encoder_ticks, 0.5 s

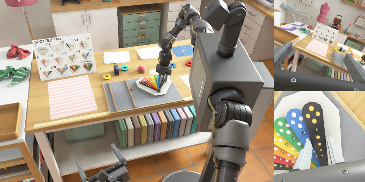R joints 35 89 -89 111 -40 -20 32, 219 -565 61, -1 -4 -100, -95 30 0, 32. L joints 15 59 18 108 -60 31 -110, 509 377 474, 52 -85 -9, -85 -52 9, 110. Torso joints 909. Camera 372 832 1152, 2 -76 -65, -100 -3 1
2451,3061,1039,3314,1592,1822,2407,32,2215,2719,2254,3272,1368,2397,794,110,909

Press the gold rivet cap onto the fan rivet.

2488,3037,1092,3365,1482,1717,2136,32,2217,2719,2253,3272,1368,2396,794,110,909
